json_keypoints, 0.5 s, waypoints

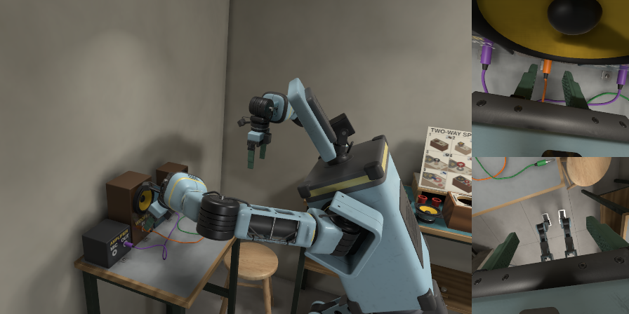R 429 -47 271, 0 0 -100, 0 -100 0, 110. L 691 260 73, 51 1 -86, 2 -100 0, 41. Camera 16 1095 742, 38 -86 -36, -90 -42 6
{"right": {"points": [429.4, -47.3, 390.9, 429.5, 17.8, 271.0, 429.4, -112.2, 270.8]}, "left": {"points": [630.1, 258.9, 176.6, 691.9, 228.9, 73.5, 690.8, 290.2, 73.2]}}

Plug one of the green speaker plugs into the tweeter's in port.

{"right": {"points": [429.4, -47.3, 391.0, 429.5, 17.8, 271.1, 429.4, -112.2, 271.0]}, "left": {"points": [597.5, 186.1, 199.9, 630.0, 123.9, 95.9, 668.0, 187.1, 96.1]}}
